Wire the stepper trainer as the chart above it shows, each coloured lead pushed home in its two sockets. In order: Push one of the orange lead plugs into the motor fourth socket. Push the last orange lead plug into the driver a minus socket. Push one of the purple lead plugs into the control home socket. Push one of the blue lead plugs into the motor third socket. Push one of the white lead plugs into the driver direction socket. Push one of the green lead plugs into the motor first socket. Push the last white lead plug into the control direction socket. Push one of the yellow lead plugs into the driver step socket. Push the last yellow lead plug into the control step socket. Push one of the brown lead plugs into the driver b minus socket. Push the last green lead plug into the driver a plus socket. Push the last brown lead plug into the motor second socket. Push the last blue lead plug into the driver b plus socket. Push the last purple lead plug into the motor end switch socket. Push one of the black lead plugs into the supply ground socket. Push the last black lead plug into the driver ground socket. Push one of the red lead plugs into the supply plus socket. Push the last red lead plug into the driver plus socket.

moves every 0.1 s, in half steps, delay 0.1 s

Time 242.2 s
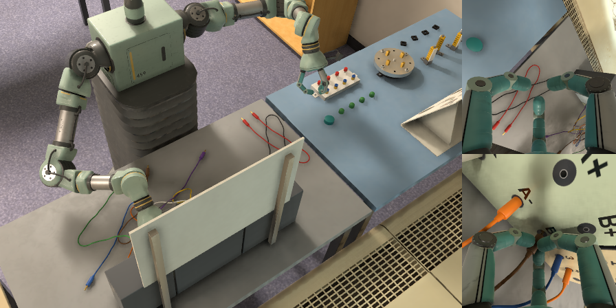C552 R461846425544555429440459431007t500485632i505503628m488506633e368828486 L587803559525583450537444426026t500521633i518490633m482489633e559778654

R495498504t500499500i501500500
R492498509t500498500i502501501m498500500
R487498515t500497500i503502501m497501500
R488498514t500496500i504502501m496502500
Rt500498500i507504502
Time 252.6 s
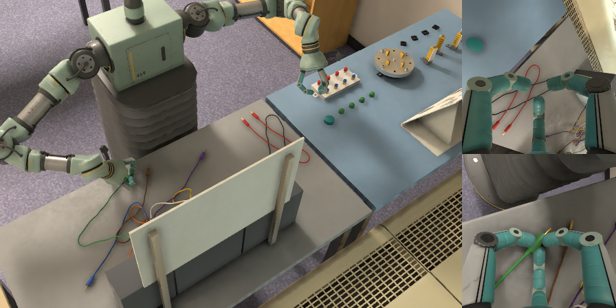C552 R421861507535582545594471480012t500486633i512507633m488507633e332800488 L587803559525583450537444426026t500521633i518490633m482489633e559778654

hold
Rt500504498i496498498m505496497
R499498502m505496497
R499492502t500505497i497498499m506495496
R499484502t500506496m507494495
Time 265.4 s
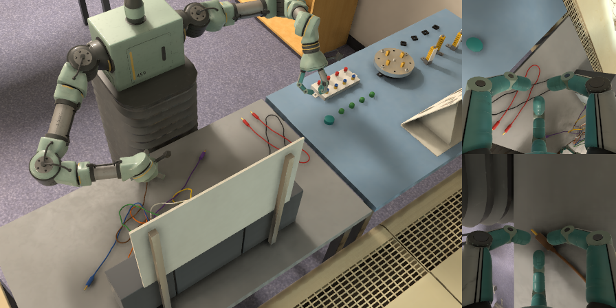C552 R437858512496582557506557418027t500478633i519511633m481511633e369804472 L587803560525583450537444426026t500521633i518490633m482489633e559778654

hold
R499504502
hold
hold
Rt500505500i496498500m505499500
hold
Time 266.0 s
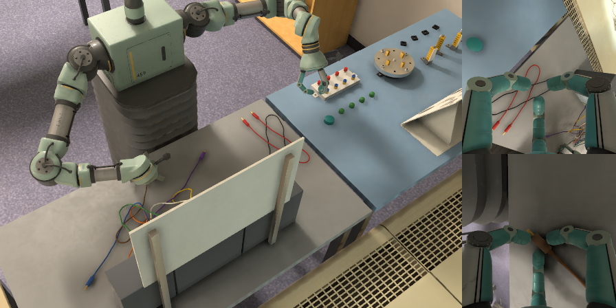C552 R436861512496582557506557418026t500479633i518510632m481510633e369805473 L587803560525583450537444426026t500521633i518490633m482489633e559778654

Rt500505500i495498500m505498500
Rt500504500i495498500m505498500
Rt500504500i495498500m505498500
Rt500504500i495498500m505498500
Rt500501498i498499498m502499498
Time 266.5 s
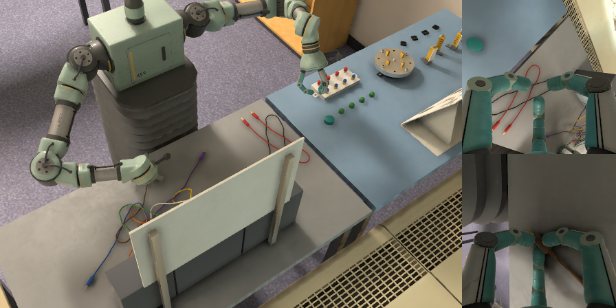C552 R436861512496582557506557418012t500486633i512506633m488507633e369805473 L587803559525583450537444426026t500521633i518490633m482489633e559778654

Rt500503497i496498496m504498496
Rt500502498
Ri495498496m505498496
Ri494498496m506498496
Rt500502500i493498496m507498496
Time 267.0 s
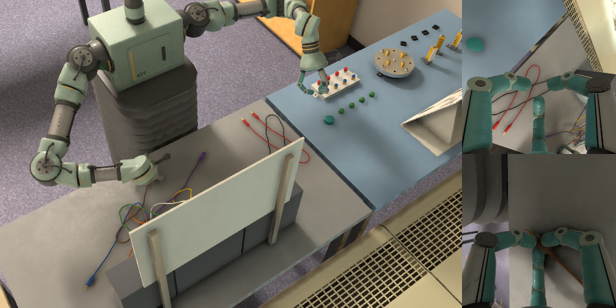C552 R436861512495582557506557418011t500487631i512505632m487506632e369805473 L587803559525583450537444426026t500521633i518490633m482489633e559778654

R497496501t500502499i492498495m508498495
R497490501t500503499m508497495
R497482501i490497494m509497494
R497474501
R497476501
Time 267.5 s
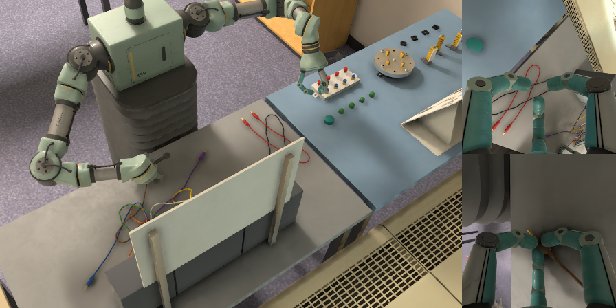C552 R436859512496582557506557418009t500489630i512505632m488506632e369805472 L587803559525583450537444426026t500521633i518490633m482489633e559778654

R497484501i490497493m510497494
Rt500501500
hold
hold
Rm510498493
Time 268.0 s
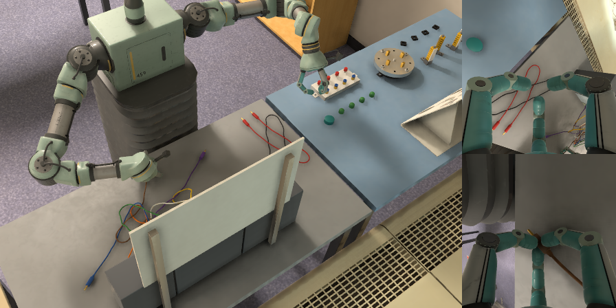C552 R436857512495582557506557418009t500489630i512505632m488505632e369803472 L587803559525583450537444426026t500521633i518490633m482489633e559778654

R497496501i489497492m511497493
R497482501499498497500t500502499i487496490m512497491
R497464501497494493500m513497491
R498454496493484485500t500502500
R498456492489476478500i486497490
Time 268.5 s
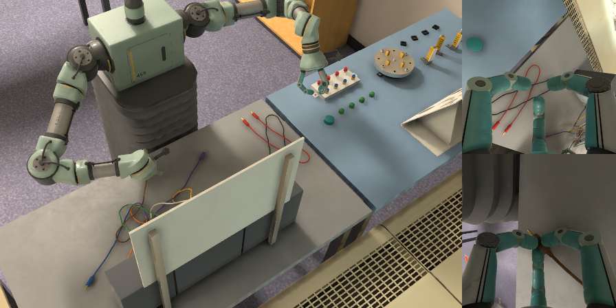C552 R436852512497583555511555418009t500489630i512505632m488505632e368800471 L587803559525583450537444426026t500521633i518490633m482489633e559778654

R497462486487468474500
R498466479487466474500
R497468473485464475500t500500501
R495470472485464475500
R496472471484464474500m514497491
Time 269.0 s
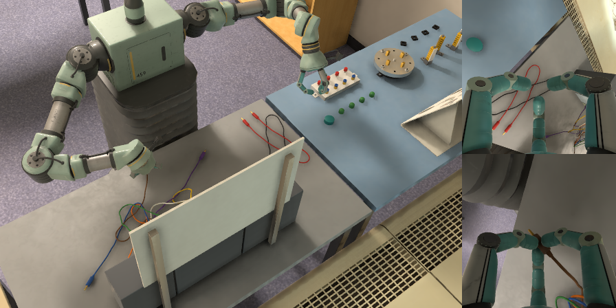C552 R436845507500588547540543419008t500490630i512506632m488505632e367797470 L587803559525583450537444426026t500521633i518490633m482489633e559778654

R494474469483464476500i486496489
R496476468482464478500
R496478468483462479500m513498491e494500501
R496478468482462480500
R496480468482462480500
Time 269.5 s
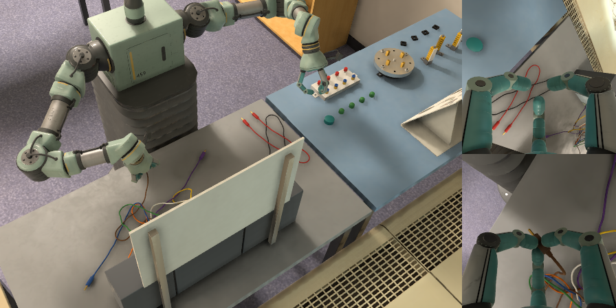C552 R436840500505593536568523430008t500490631i512506632m488505632e364794470 L587803560525583450537444426026t500521633i518490633m482489633e559778654

R495480465481462482500i486497489
R494482467481460482500t500500501
R494484467481460485500
R492484465480460486500t500499501m514499491
R493486464479462488500
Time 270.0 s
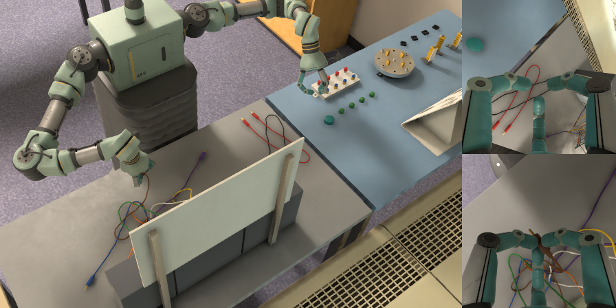C552 R435837491509597523589502455008t500489631i512506632m488505632e361794471 L587803559525583450537444426026t500521633i518490633m482489633e559778654

R493486464479460488500
R492488465479460488500
R491490464478460490500e494512505
R491490464480460491500
R491490464478460492500t500500501
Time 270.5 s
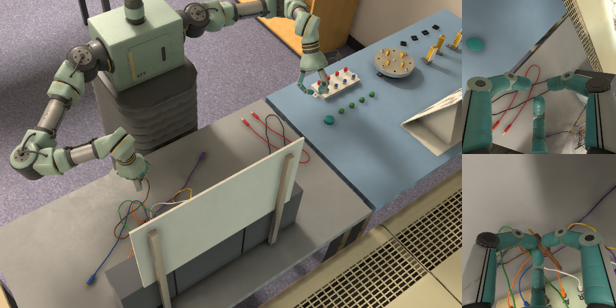C552 R434835483512599511598490482009t500488631i512506632m488505632e359794472 L587803559525583450537444426026t500521633i518490633m482489633e559778654

R492492463477460494500
R491492464477460494500
R491492464476460496500
R491494464478460497500
R491494464477460499500
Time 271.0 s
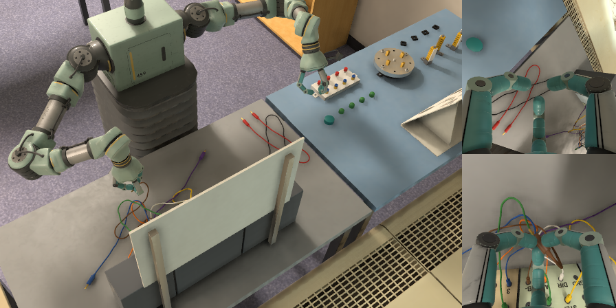C552 R433833473515599498597486519009t500488632i512506632m488505632e357796473 L587803559525583450537444426026t500521633i518490633m482489633e559778654

R492494463477460499500i485497489m514499490e500522507
R491494464477460501500
R491492464477460501500
R491492464476460503500
R491492464475460505500
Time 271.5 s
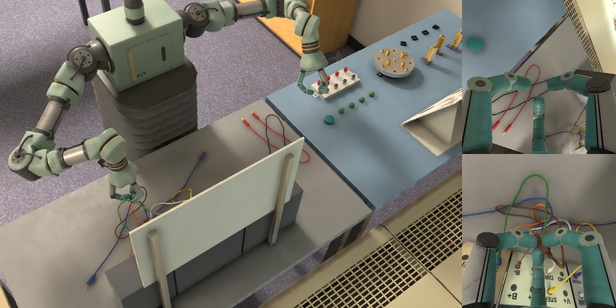C552 R431832464517597485586492550009t500488632i512506632m488506632e355800475 L587803559525583450537444426026t500521633i518490633m482489633e559778654

R492494465477460506500
R492494465475460507500
R492494463475462507500e502528508
R491494464475462507500e503530509
R491494464476462510500e506530509
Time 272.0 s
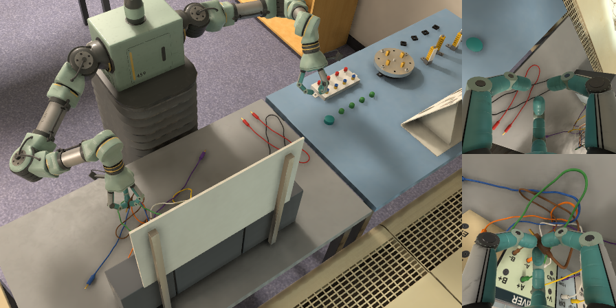C552 R430831457519595474569506572009t500488632i512506632m488506632e355803476 L587803559525583450537444426026t500521633i518490633m482489633e559778654

R491492464475462512500
R491492464475462512500i485497488
R491494464476464513500
R491494464475464515500
R491494464474464516500
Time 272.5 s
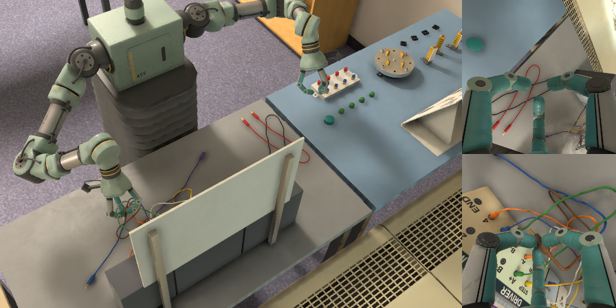C552 R428830447519590461541528587010t500488632i512506632m488506632e355810478 L587803559525583450537444426026t500521633i518490633m482489633e559778654

R492494465474464516500e514534512
R492494465476466517500e514534512
R493494475484474513500e513526509
R495496487490486508500e508514506
hold
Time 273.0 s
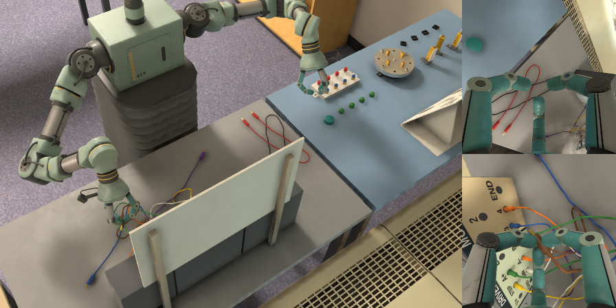C552 R427829440520586453517545588010t500488632i512506632m488506632e357815481 L587803559525583450537444426026t500521633i518490633m482489633e559778654

hold
hold
R497496491491490506500
R494496477484476513500
R494496467479468520500
R493496464477468523500
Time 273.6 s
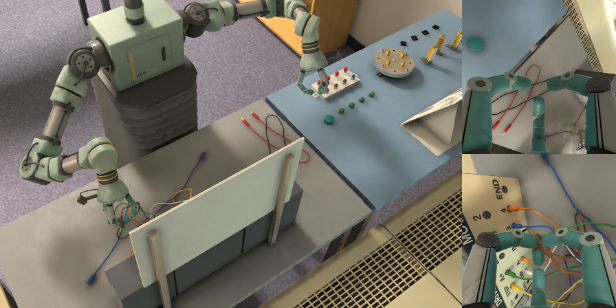C552 R427829437520583449507551586010t500488632i512506632m488506632e358818482 L587803559525583450537444426026t500521633i518490633m482489633e559778654

R496496463474468523500e518526510
R496496463474468523500e515526510
R498496464476468525500e513522509
R499498466476470525500
R502498465476470527500
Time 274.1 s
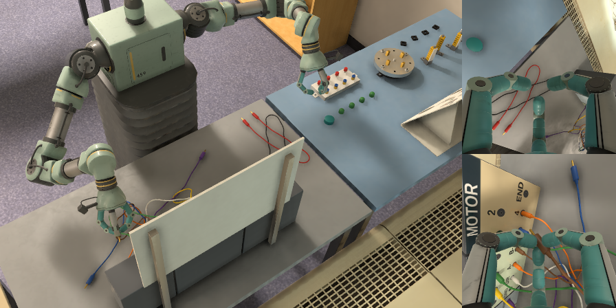C552 R426828429519577439476564573010t500488632i512506632m488506632e360822484 L587803559525583450537444426026t500521633i518490633m482489633e559778654

R505502465476470527500
R511504466476472527500i485497489
R514506469476472527500
R519508469478474528500
R521508466480478525500
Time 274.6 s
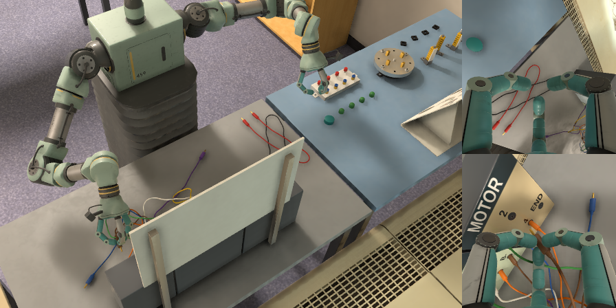C552 R429829420518569430447567552010t500488632i512506632m488506632e361822484 L587803559525583450537444426026t500521633i518490633m482489633e559778654

R525508464487486515500
R525504464
R517502475
R506498487t500507495i488494492m512494492
hold
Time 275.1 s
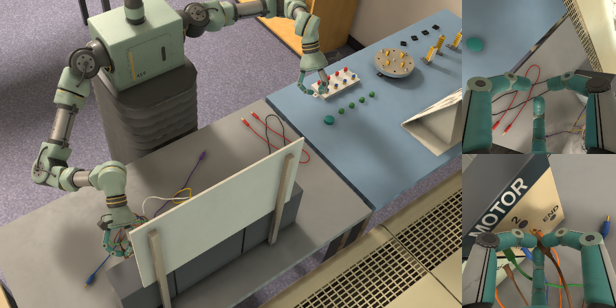C552 R434831413517565426437565543010t500488632i512506632m488506632e365822482 L587803559525583450537444426026t500521633i518490633m482489633e559778654

hold
Ri487494492
Rt500504498
Rm513495491
R500498500
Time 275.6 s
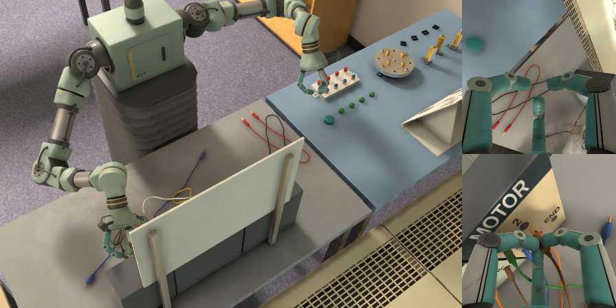C552 R434831413518565426438565543007t500491629i512506633m488505633e365822482 L587803560525583450537444426026t500521633i518490633m482489633e559778654

R503496499
R506496499e516506499
R507496497
R507496497
R503496495
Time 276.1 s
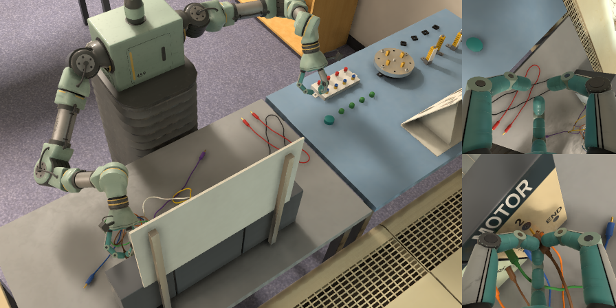C552 R435831412518565426438565543007t500491629i512506633m488505633e367822482 L587803559525583450537444426026t500521633i518490633m482489633e559778654

R503496495
R502498494
R502498494498498499500
R502498494498496499500
R501498496497496498500
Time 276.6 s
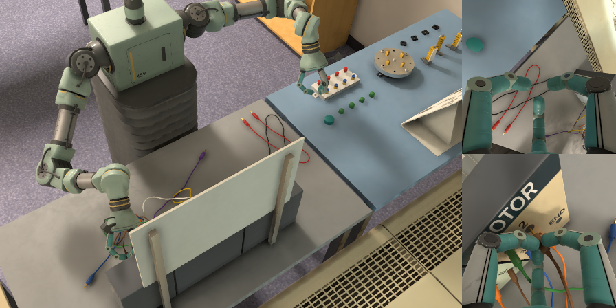C552 R436831411518565426437565542007t500492629i512506633m488505633e368822481 L587803559525583450537444426026t500521633i518490633m482489633e559778654

hold
hold
R498498499500500500500
hold
hold
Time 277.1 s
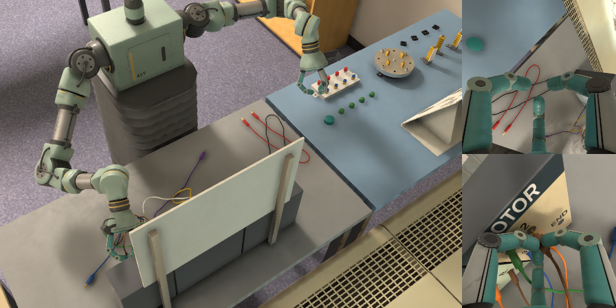C552 R437831410520564426437566540007t500492628i512506633m488505633e367822481 L587803559525583450537444426026t500521633i518490633m482489633e559778654

R498498499493494495500
R498500496487488491500t500504499i486493490m514494490
R497500493482484488500
R499500494480486486500
R502498494479488485500
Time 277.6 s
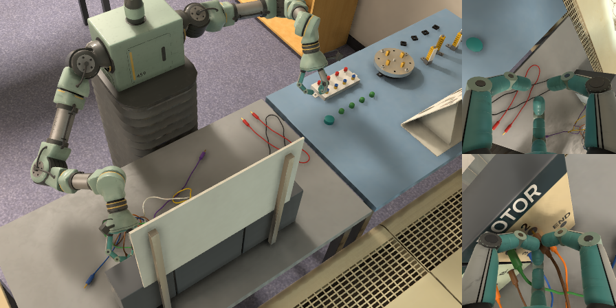C552 R437831409528557423438572531007t500492629i512506633m487505633e361823484 L587803560525583450537444426026t500521633i518490633m482489633e559778654

R505498493480490486500m514494490
R503498492482492488500
R504498491485492490500i487493491m513495491
R505498489490496493500t500503499m513495492
R506498487t500502499i488494492
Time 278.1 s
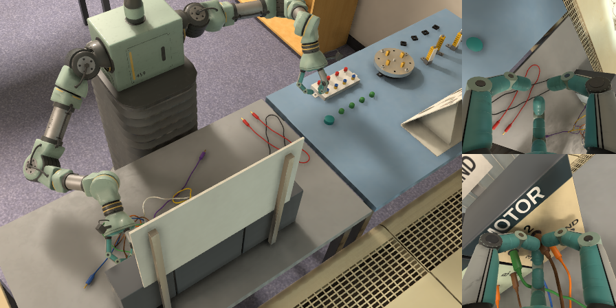C552 R438831408537545419443580518007t500493629i512506633m487505633e356825487 L587803560525583450537444426026t500521633i518490633m482489633e559778654

R509498487
R509498487m512495492
Rt500501500
Rm513495492
R504498491t500502500
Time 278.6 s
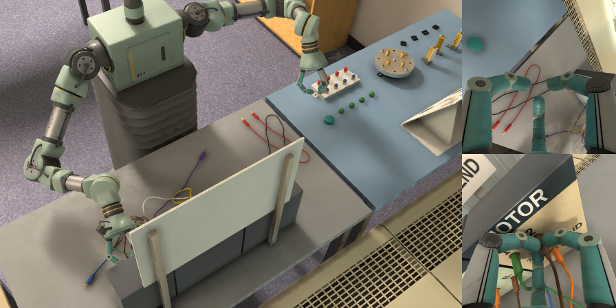C552 R439830407538543418444581516006t500493628i512506633m487505633e357825487 L586803560525583450537444426026t500521633i518490633m482489633e559778654

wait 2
R499498497
R496498502t500498502i492495494m509496494e502506504
R497498505t500492504i499499497m502500497
R495496507t500489504i504503499m497503499
R494494508t500489504i504504500m497505500
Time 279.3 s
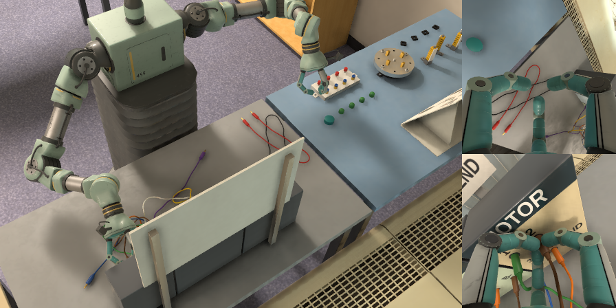C552 R439831407539542418444581516007t500491629i512505633m487505633e356825487 L587803559525583450537444426026t500521633i518490633m482489633e559778654

R491490513i503504500
R481484528t500489503i505503500m495505500
R465474547503502499500t500494501i503502500m495504500
R446464567508508496500t500499499m497501500
R435454579515516493500t500502499e459486513
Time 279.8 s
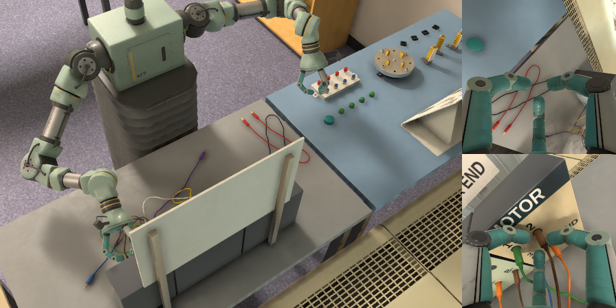C552 R435827413538543418445582517029t500476634i518511632m481512632e349824489 L587803559525583450537444426026t500521633i518490633m482489633e559778654

R428444579521524490500m501499500
R424434571522526489500
R421426562521528490500
R419422558521528490500
R418418555521530490500
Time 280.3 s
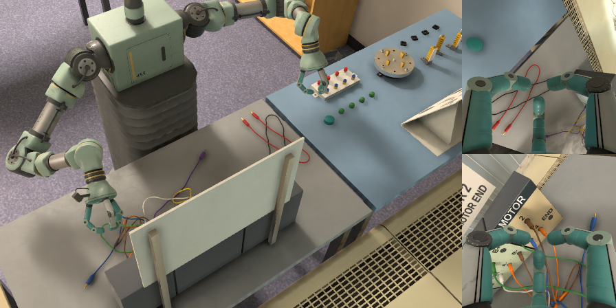C552 R420816428529551419454582535027t500478633i518511633m481511632e342818490 L587803560525583450537444426026t500521633i518490633m482489633e559778654

R418418555521530490500
R418416555520530492500
R416422551520530492500
R419444529518530491500
R427478500518530491500e460442519
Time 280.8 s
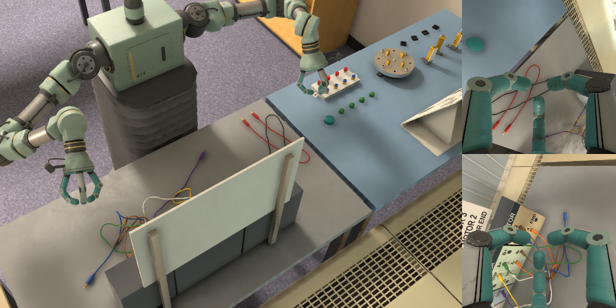C552 R402799440515561422470578555027t500478633i518511633m482511632e331795487 L587803559525583450537444426026t500521633i518490633m482489633e559778654

R457522463518530491500
R487560435517530493500
R510582419515530493500
R517588415515532493500
R519588416512532494500e580580472
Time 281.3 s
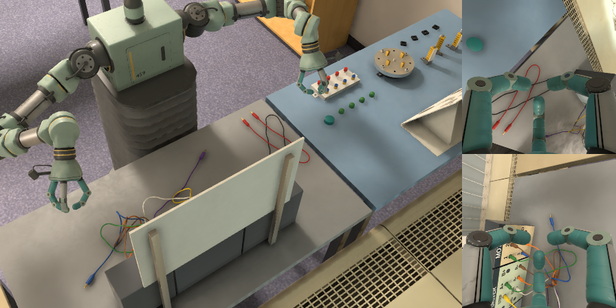C552 R394804432503571429490570570027t500478633i518511633m482511632e331794487 L587803559525583450537444426026t500521633i518490633m482489633e559778654

R518586418512530494500e585576476
R517590422511530495500e587572480
R517594426511530495500
R516602438508532496500
R511604452507530497500
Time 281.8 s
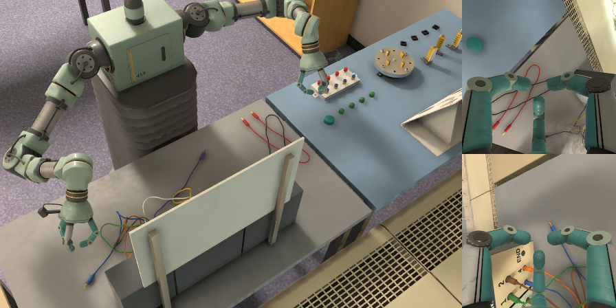C552 R398825414490578438511562577027t500478633i518511633m482511632e348810482 L587803559525583450537444426026t500521633i518490633m482489633e559778654

R506604470507528497500
R502596487504524498500
R499580497504518498500
R499562502
R499536502
